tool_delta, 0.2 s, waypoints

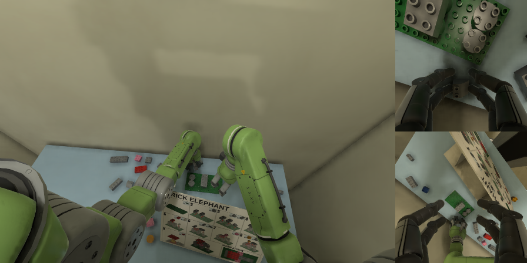R 107 616 225, 0 100 0, -76 0 -65, 60, tips 18 -38 146, 18 37 147, -18 37 147, -18 -38 147. L -31 912 421, 0 100 -2, -96 0 -26, 23, tips 18 20 146, 18 -19 147, -18 -22 147, -18 21 147. Base. Camera 928, 0 81 58, 100 0 0

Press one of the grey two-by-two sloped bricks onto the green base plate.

R500500500500500500501t500499500i500500500m500500500r500499500 L497519501500500492501t500500500i500499500m500503500r500499500 B500500500
